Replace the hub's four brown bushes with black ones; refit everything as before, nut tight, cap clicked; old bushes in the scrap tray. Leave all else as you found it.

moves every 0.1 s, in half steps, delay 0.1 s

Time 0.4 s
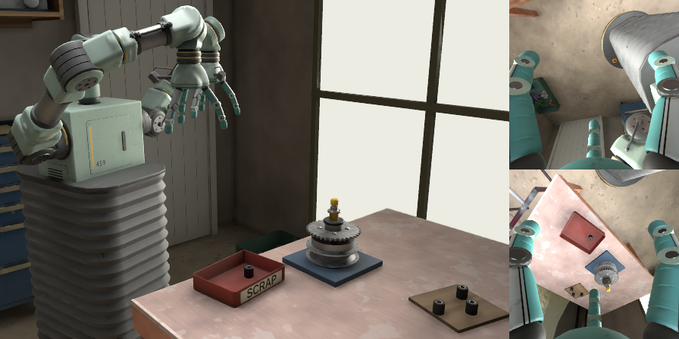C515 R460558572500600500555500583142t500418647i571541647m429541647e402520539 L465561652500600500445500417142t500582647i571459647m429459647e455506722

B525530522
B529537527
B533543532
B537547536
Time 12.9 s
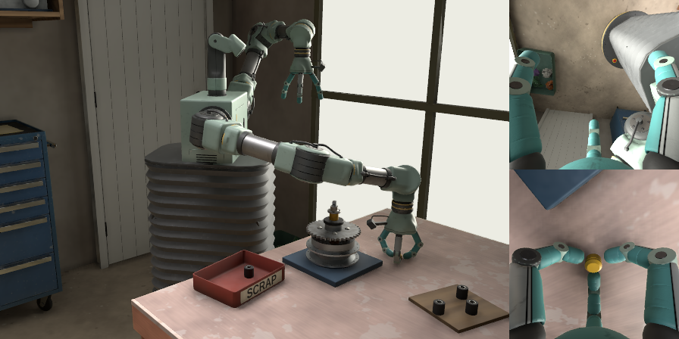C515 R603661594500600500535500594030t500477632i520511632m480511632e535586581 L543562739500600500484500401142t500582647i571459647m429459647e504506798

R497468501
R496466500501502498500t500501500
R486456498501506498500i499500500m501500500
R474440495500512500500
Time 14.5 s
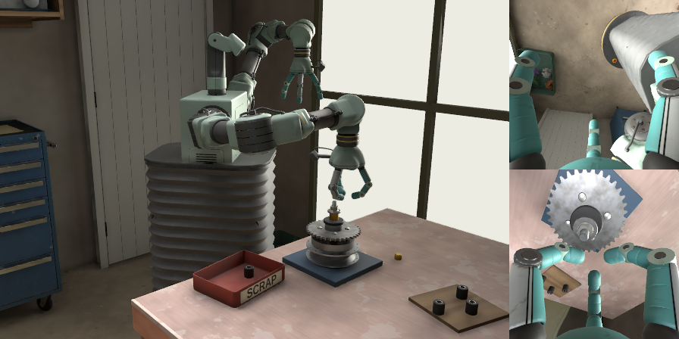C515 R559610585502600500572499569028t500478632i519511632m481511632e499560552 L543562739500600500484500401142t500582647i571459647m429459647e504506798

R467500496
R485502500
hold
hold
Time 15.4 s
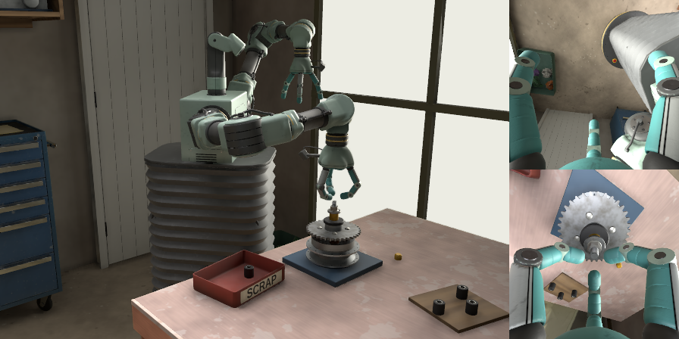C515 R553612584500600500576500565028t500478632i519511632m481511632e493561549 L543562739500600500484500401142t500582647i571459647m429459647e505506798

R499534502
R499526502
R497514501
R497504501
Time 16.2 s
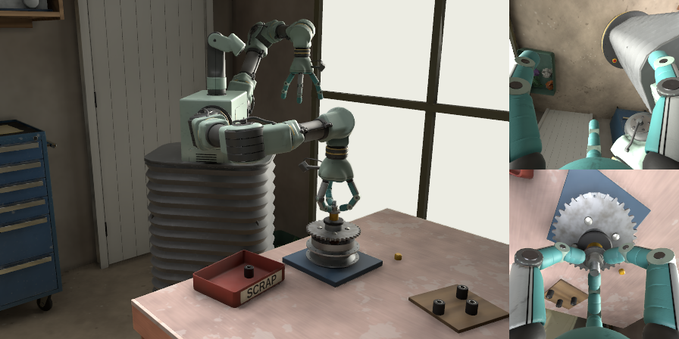C515 R553620584500600500576500565025t500480632i518510632m482511632e493565549 L543562739500600500484500401142t500582647i571459647m429459647e505506798

Rt500504498i494497497m506496497
Rt500508493i487492488m512493489
Rt500515486i479488478m520488479
R497498501500492500500t500516487i478487478m521488479
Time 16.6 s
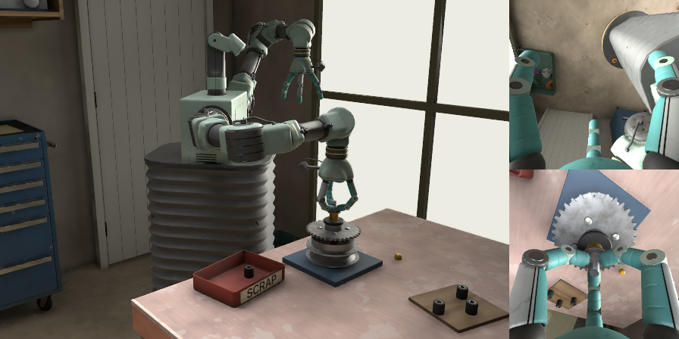C515 R553620584499600500576500565014t500485631i513508632m487507632e493565549 L543562739500600500484500401142t500582647i571459647m429459647e505506798

R497496501501454498500i478488479m521488480
R497496501501412498500t500514490i480488482m519489483
R499496502500382500500t500514489i480487481m521489481e501480503
R499496502500372500500t500515488i479487480m521488480
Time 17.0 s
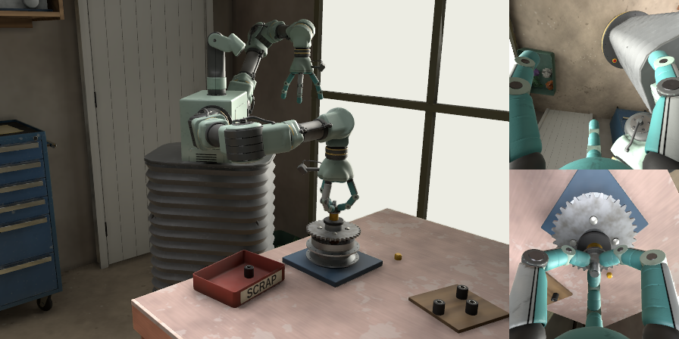C515 R553620584500600500552500586014t500486631i513508632m487507632e493565549 L543562739500600500484500401142t500582647i571459647m429459647e505506798

R497496501500368500500
R497494501500368500500t500513490i480488482m519489483
R497494501498368499500t500515488i479487479m521488480
R497496501500370500500
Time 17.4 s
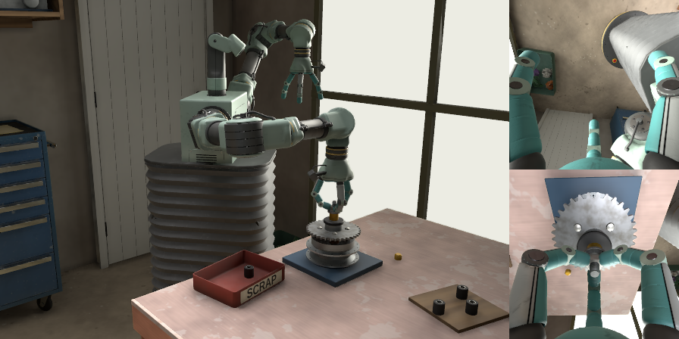C515 R553620584500600500474500597014t500486631i513508632m487507631e492561549 L543562739500600500484500401142t500582647i571459647m429459647e504506798

R497496501501370498500
R497494501500370500500
R497494501500370500500e499484502
R497496501500370500500
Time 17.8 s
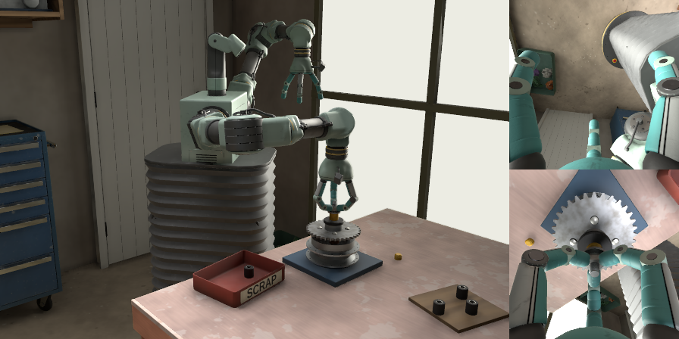C515 R553620584500600500412500548014t500486631i513508632m487507631e492560549 L543562739500600500484500401142t500582647i571459647m429459647e504506798

R497496501500370500500
R498496499500368500500
R498496499500368500500e502480505
R498496499500370500500
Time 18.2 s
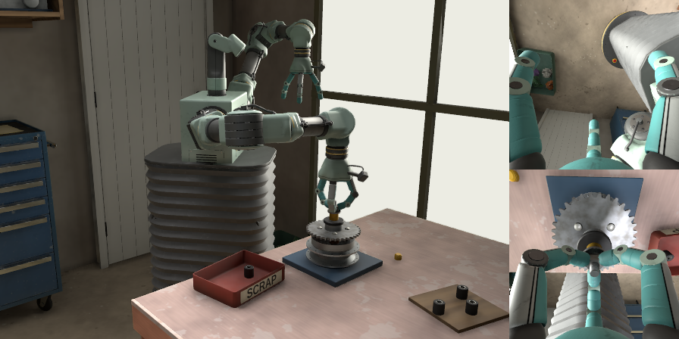C515 R553620585500600500405500470014t500486631i513508632m487507631e492557550 L543562739500600500484500401142t500582647i571459647m429459647e504506798

R498494499501370498500
R498494499500370500500
R498496499500368500500
R498496499500368500500
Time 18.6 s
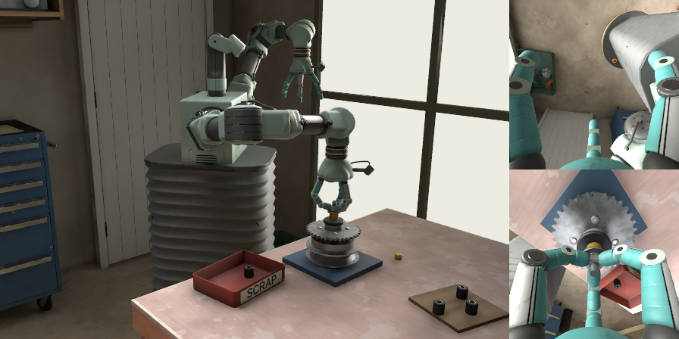C515 R553620585500600500455500411014t500486631i513508632m487507631e492555550 L543562739500600500484500401142t500582647i571459647m429459647e504506798

R498494499500370500500
R498494499500370500500
R498494499500370500500
R498494499500368500500e503486503
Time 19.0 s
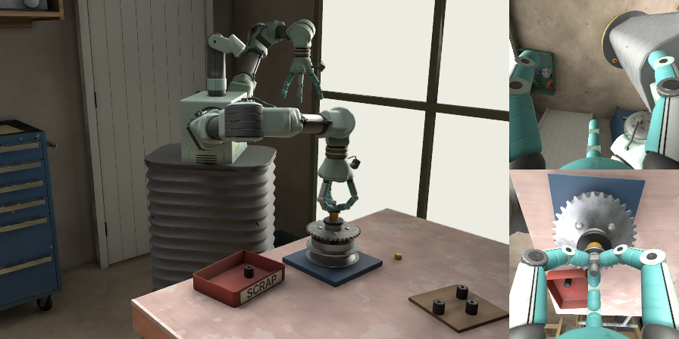C515 R553620585500600500533500406014t500486631i513508632m487507631e492553551 L543562739500600500484500401142t500582647i571459647m429459647e504506798

R498494499500370500500
R498496499500376500500
R498496499500414500500
R498496499500456500500
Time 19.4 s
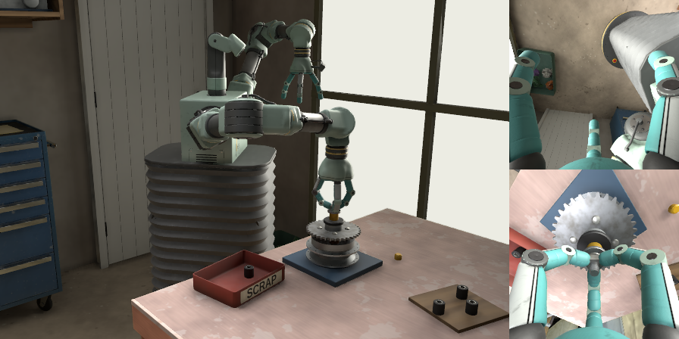C515 R553620584500600500590500456014t500486631i513508632m487507631e492551551 L543562739500600500484500401142t500582647i571459647m429459647e504506798

hold
hold
hold
R498496499500498500500t500512492i483490486m517491486
R498496499500502500500t500504497i493496496m507497496
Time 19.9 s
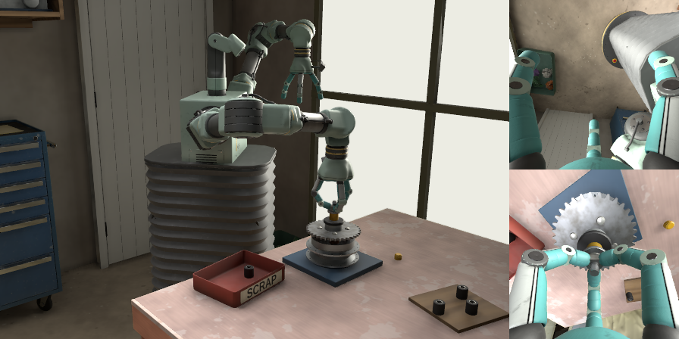C515 R553620584500600500594500467014t500486631i513508632m487507631e492551551 L543562739500600500484500401142t500582647i571459647m429459647e504506798

R498496499500540500500t500499500i501500500m499500500
R498496499500584500500t500498500i502501500m498501500e504500502
R499496502500618500500t500497500i502502500m497501500
R499496502500628500500m498501500
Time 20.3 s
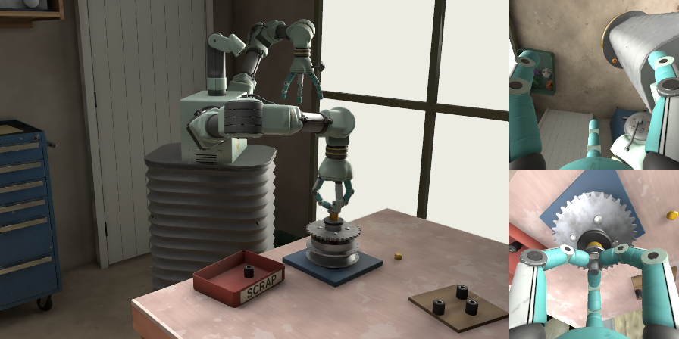C515 R553620584500600500586500449017t500484632i515508632m486508632e492551551 L543562739500600500484500401142t500582647i571459647m429459647e504506798

R499498502500630500500
R498498499500630500500t500499499i500501499
R497498501500630500500
R497496501500630500500t500499500i501500500m499500500
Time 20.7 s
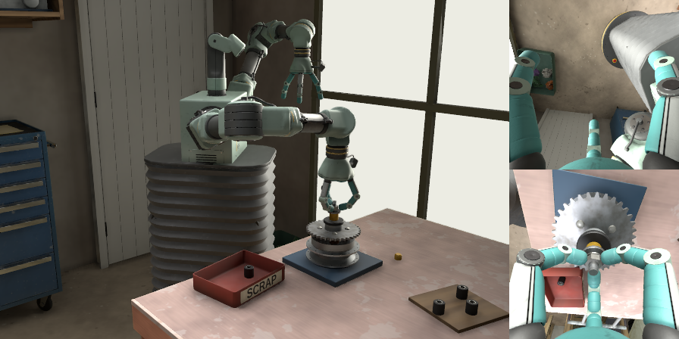C515 R553620584500600500524501403021t500482631i516509632m484509632e492553551 L543562739500600500484500401142t500582647i571459647m429459647e504506798

R497498501498630499500i501500501m499501500
R497498501500630500500t500499501e503508499
R497498501500630500500
R497496501500630500500t500500501
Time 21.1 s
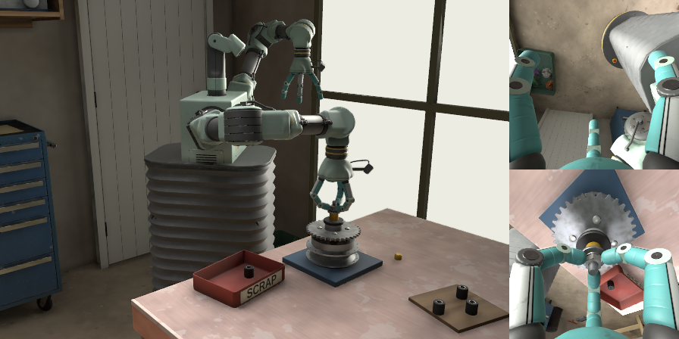C515 R553620584500600500446500416023t500480631i517510632m483510632e492555550 L543562739500600500484500401142t500582647i571459647m429459647e504506798

R499496502500630500500
R499496502500630500500
R499498502500630500500
R497498501499630502500
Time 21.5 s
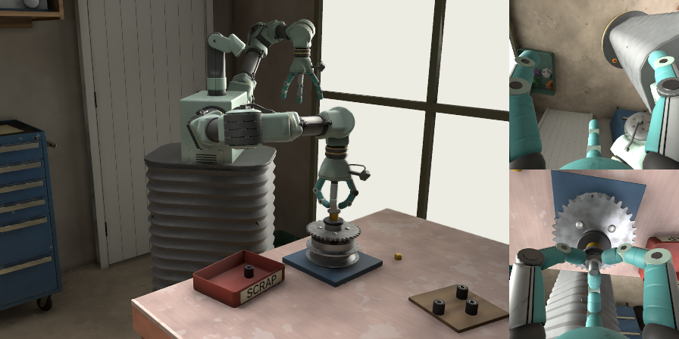C515 R553620584500600501402500480023t500480632i517510632m483510632e492557550 L543562739500600500484500401142t500582647i571459647m429459647e504506798

R497498501500630500500e505504502
R497498501500630500500
R497498501498630499500
R497496501500630500500
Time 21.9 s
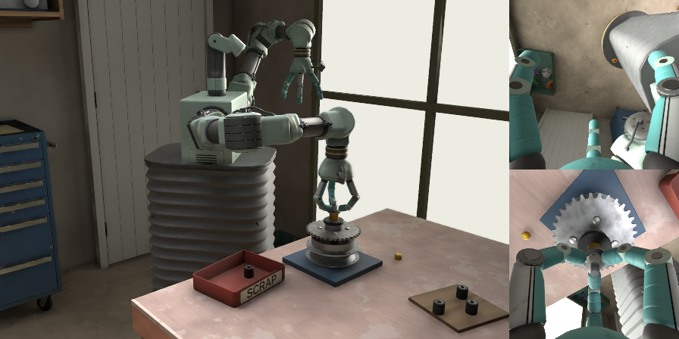C515 R553620584500600500417500556023t500480632i517510632m483510632e492559549 L543562739500600500484500401142t500582647i571459647m429459647e504506798

R497496501500630500500
R499496502500630500500
R499498502500630500500
R499498502500630500500
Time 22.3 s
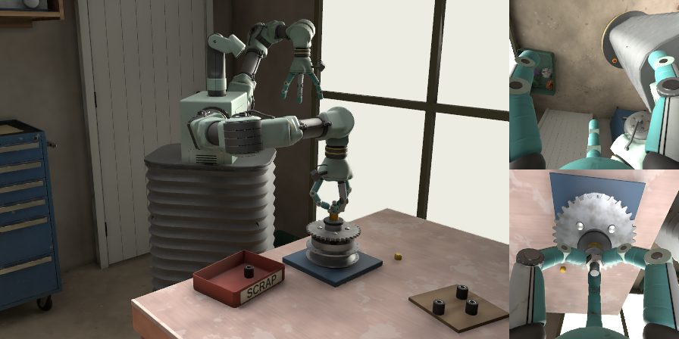C515 R553620584500600500483500599023t500480632i517510632m483510632e492561549 L543562739500600500484500401142t500582647i571459647m429459647e504506798

R497498501500630500500
R497498501500624500500t500504500i497498500m503498500
R497498501500592500500t500505500i496498500e504506500
R499496502500554500500i496498500m504498500
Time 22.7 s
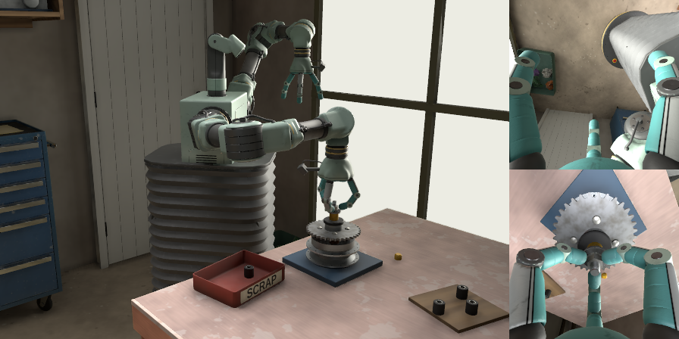C515 R553620584500600500558500581022t500481632i517509633m484510632e493564549 L543562739500600500484500401142t500582647i571459647m429459647e504506798

R499496502500518500500t500504500i500501500m504498500
R499498502500492500500t500499500i499500499m499500500
R497498501500450500500t500503498i493496496m504497497
R499498502500410500500t500506495i489493492m508495493
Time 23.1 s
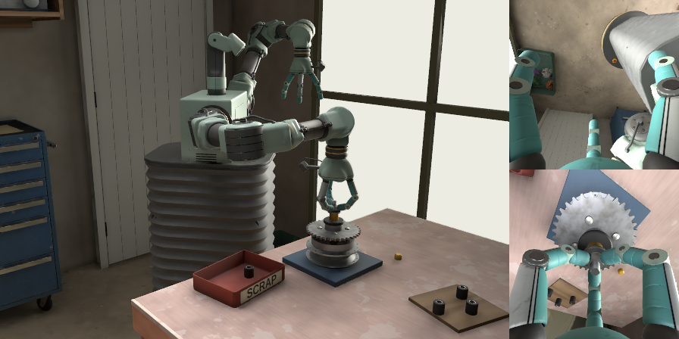C515 R553620584500600500574500567017t500485633i515509633m486508633e493564549 L543562739500600500484500401142t500582647i571459647m429459647e505506798

R499496502500382500500t500507495m510495494
R497496501500372500500i491494493
R497496501500370500500t500507496i489494493m510495494
R497496501500370500500t500508495i487493491m511494492e501484503
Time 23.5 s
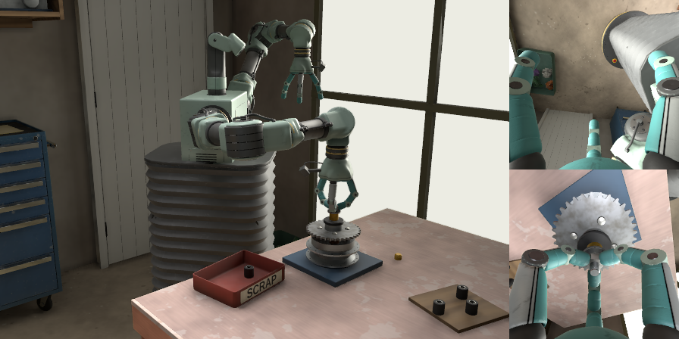C515 R553620584500600500521500598014t500485632i514508632m487508632e493563549 L543562739500600500484500401142t500582647i571459647m429459647e505506798

R497496501500370500500t500509494i486492490m512493491
R497496501500370500500
R497496501500370500500m512492491
R497496501500370500500
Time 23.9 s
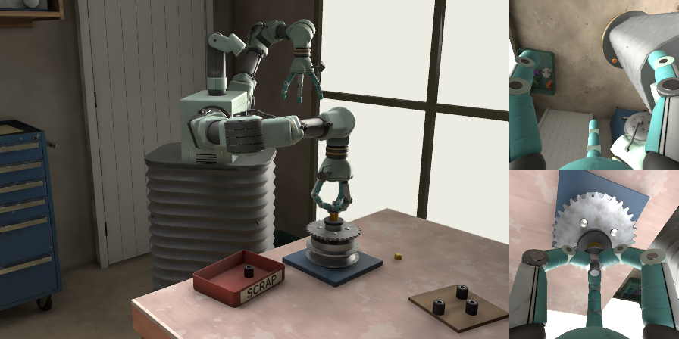C515 R553620584500600500444500583014t500486632i514507632m487508631e492560549 L543562739500600500484500401142t500582647i571459647m429459647e504506798

R497494501501370498500e500480504
R496496500501370498500
R496496498500370500500
R498496499500370500500
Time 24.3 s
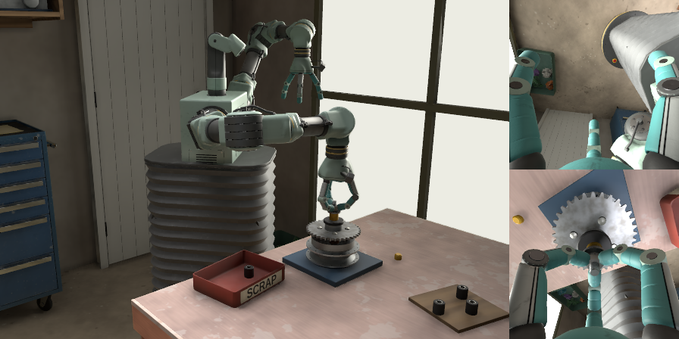C515 R553620585500600500402500518014t500485632i514507632m487508631e492557550 L543562739500600500484500401142t500582647i571459647m429459647e504506798

R498496499500372500500
R498496499500372500500
R498496499500370500500
R498496499500370500500
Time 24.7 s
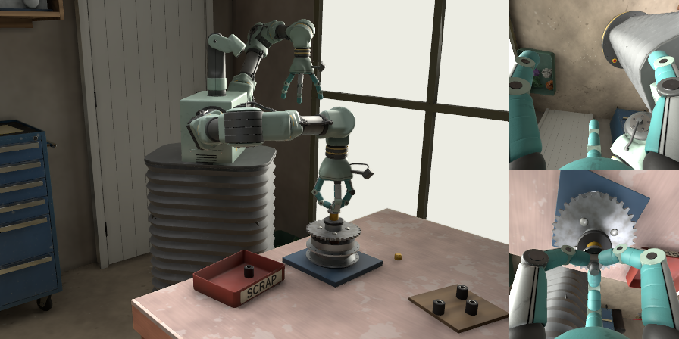C515 R553620585500600500418500442014t500485632i514507632m487508631e492556550 L543562739500600500484500401142t500582647i571459647m429459647e504506798

R498496499501370498500i486494491
R498496499501370498500e502484505
R498496499500370500500
R498496499500370500500
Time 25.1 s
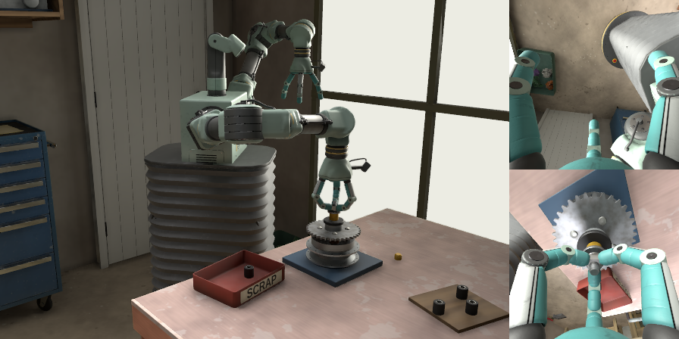C515 R553620585500600500485500401014t500485632i514507632m487508631e492554550 L543562739500600500484500401142t500582647i571459647m429459647e504506798

R498496499500370500500
R498496499500370500500
R498496499500370500500
R500496500500378500500
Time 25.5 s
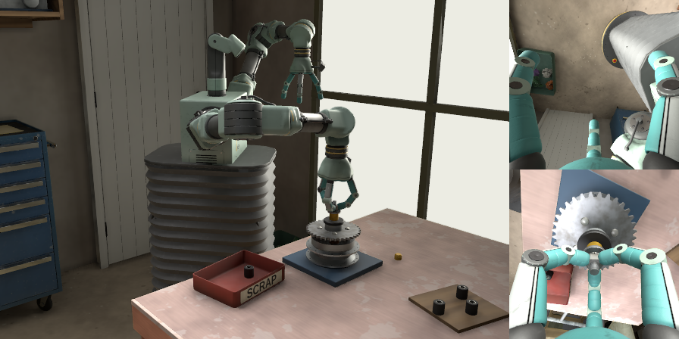C515 R553619584500600500560500420014t500485632i514507632m488508631e492551551 L543562739500600500484500401142t500582647i571459647m429459647e504506798

R500496500500414500500
Ri486495491m511491491
hold
hold
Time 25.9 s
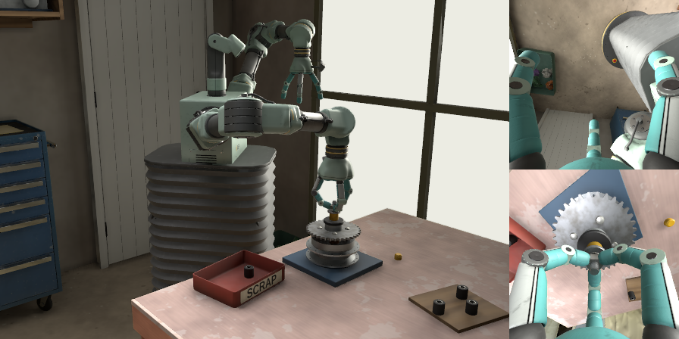C515 R553619584500600500594500466014t500485632i514507632m488508631e492550551 L543562739500600500484500401142t500582647i571459647m429459647e504506798

hold
R497496501500496500500t500505497i493497496m506495496
R497496501500500500500t500501500i499500500m501500500
R497496501500538500500t500498500i501501500m499501500
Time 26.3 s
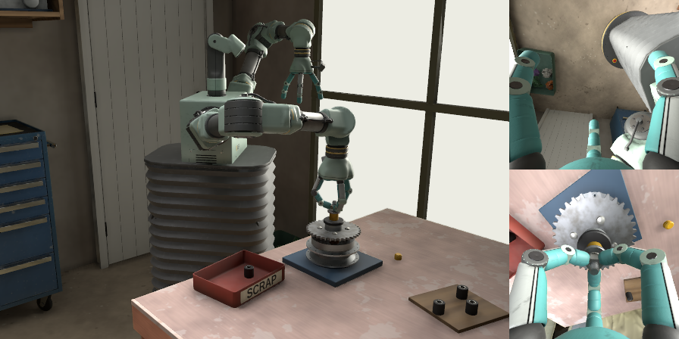C515 R553619584500600500595500468014t500485632i514507632m487507632e492550551 L543562739500600500484500401142t500582647i571459647m429459647e504506798

R497496501500584500500t500497500i502501500m498502500e504498502
R499498502500618500500t500497499i502501499m497501499
R499498502500628500500
R497498501500630500500i501501500
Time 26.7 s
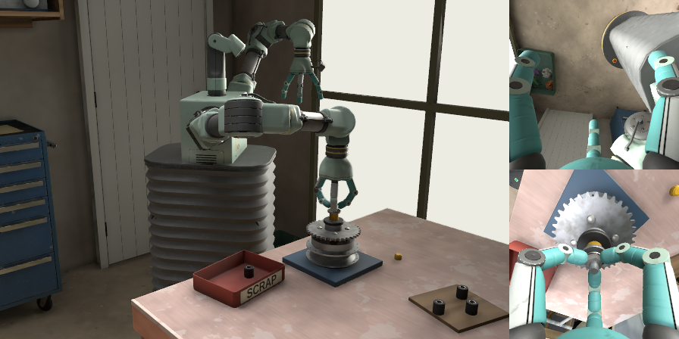C515 R553619584500600500567500426020t500481632i516508632m485509632e492550551 L543562739500600500484500401142t500582647i571459647m429459647e504506798

R498498499500630500500
R497496501500630500500
R497498501500630500500t500499501i500501500m499500501
R497496501498630499500
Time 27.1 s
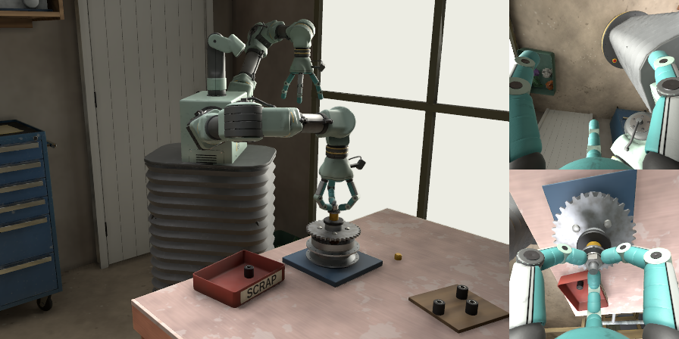C515 R553619584500600501494501400022t500481632i517509632m484509631e492553551 L543562739500600500484500401142t500582647i571459647m429459647e504506798

R497498501498630499500
R497496501500630500500e503508499
R499498502500630500500
R499496502500630500500
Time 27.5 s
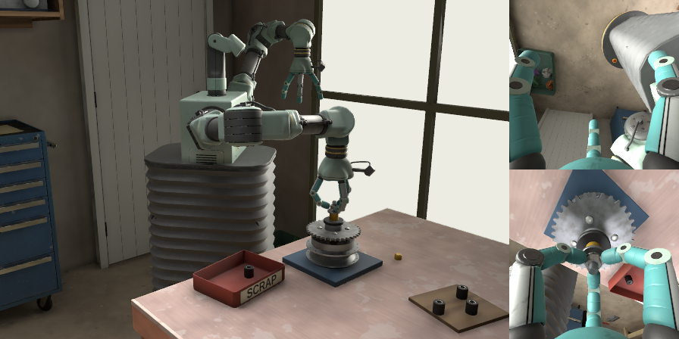C515 R553619584500600500424500435023t500480632i517509632m483509632e492555550 L543562739500600500484500401142t500582647i571459647m429459647e504506798

R499498502500630500500
R497498501500630500500
R497498501500632500500
R497496501500630500500e503510499
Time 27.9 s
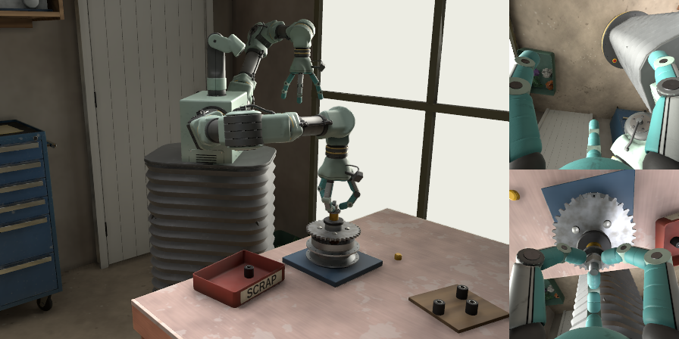C515 R553619584500600500400500509023t500480632i517509632m483509632e492557550 L543562739500600500484500401142t500582647i571459647m429459647e504506798

R497496501500630500500
R497498501500630500500
R499498502500630500500
R499498502500630500500
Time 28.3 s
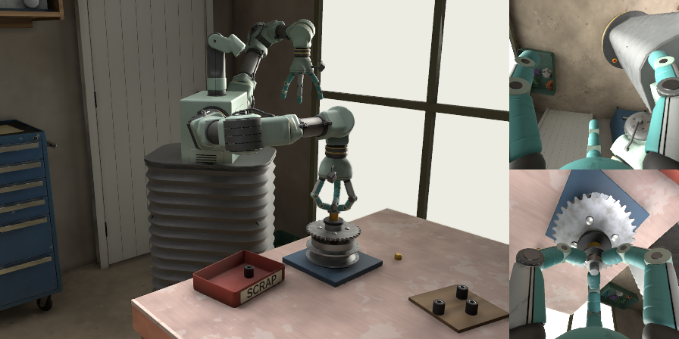C515 R553619584500600500438500578023t500480632i517509632m483509632e492560549 L543562739500600500484500401142t500582647i571459647m429459647e504506798

R499498502500630500500e504508500
R497498501499630502500
R497496501500630500500
R497496501500630500500
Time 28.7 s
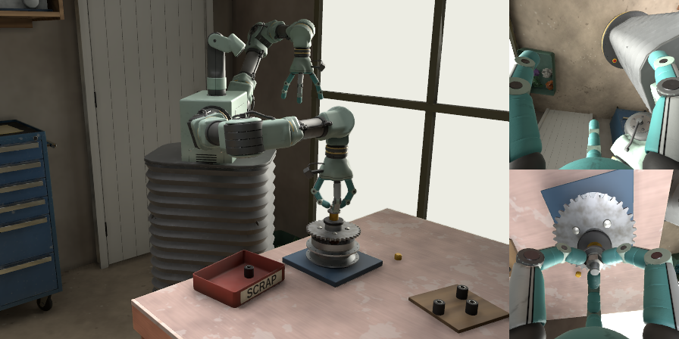C515 R553619584500600500513500599023t500480632i517509632m483509632e492562549 L543561739500600500484500401142t500582647i571459647m429459647e504506798

R497498501500624500500t500504500i496498500m503498500
R499498502500592500500t500505500m504498500
R499498502500554500500t500505500i496498500
R499496502500518500500t500504500i500501500m504498500
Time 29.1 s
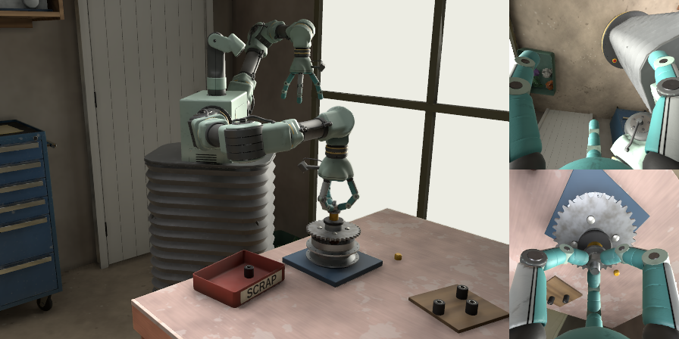C515 R553619584500600500572500569017t500484633i515508633m485508632e493564549 L543562739500600500484500401142t500582647i571459647m429459647e504506798

R497496501500492500500t500501499i497499498m502499499
R499498502500450500500t500505496i491495494m507496495
R499498502500410500500t500506495i488493492m510494493e503484503
R499496502500382500500i490493493
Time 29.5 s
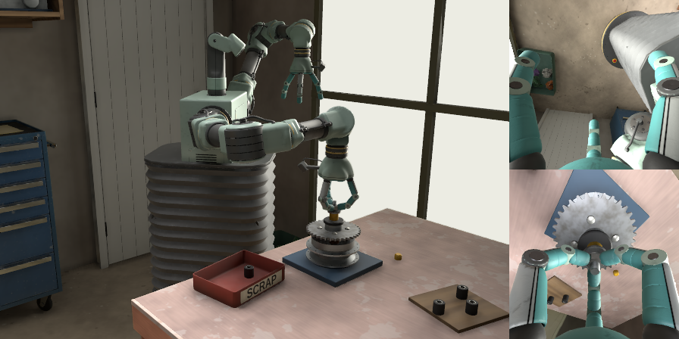C515 R553619584500600500563500577015t500485632i514508632m487507632e493564549 L543562739500600500484500401142t500582647i571459647m429459647e504506798

R497496501500372500500t500506496i490494493m510495493
R497496501500370500500t500507495i488493492m511494492
R497496501500370500500t500508494i487493491m512493491
R497496501500370500500t500509494i486492490m513493490
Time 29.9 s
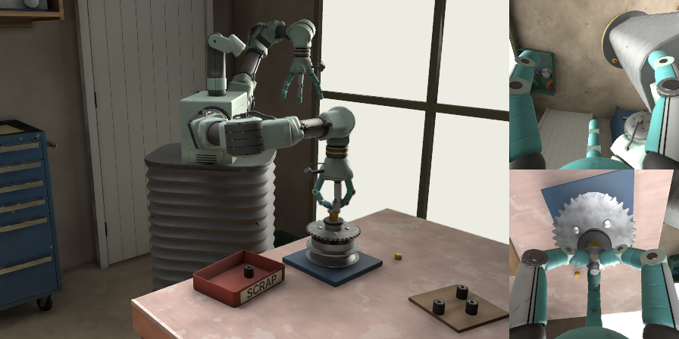C515 R553619584500600500491500600014t500485632i514507632m487507632e493561549 L543562739500600500484500401142t500582647i571459647m429459647e504506798

R497496501501370498500
R497496501501370498500e497484501
R497494501501370498500
R497494501500370500500
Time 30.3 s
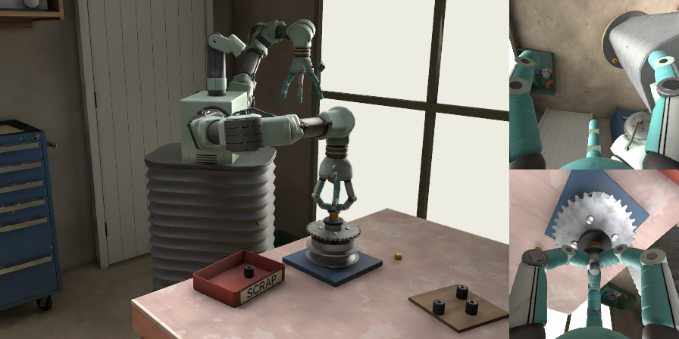C515 R553619584500600500422500563014t500485632i514507632m487507632e492560549 L543562739500600500484500401142t500582647i571459647m429459647e504506798

R498496499500370500500
R498496499500370500500
R498496499501372498500
R498496499501372498500
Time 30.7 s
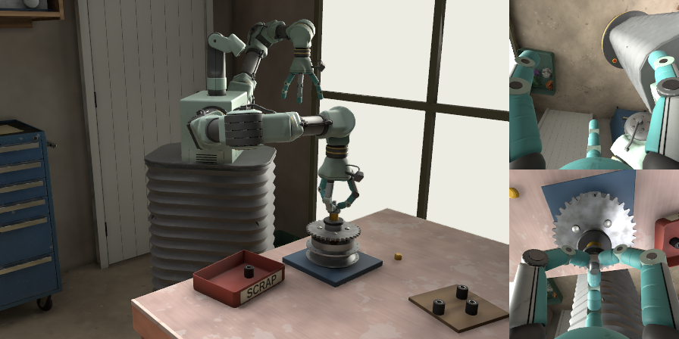C515 R553619585500600500401500488014t500485632i514507632m487507632e492557550 L543562739500600500484500401142t500582647i571459647m429459647e504506798

R498496499501370498500e500482504
R498496499498370499500
R498496499500370500500
R498496499500370500500
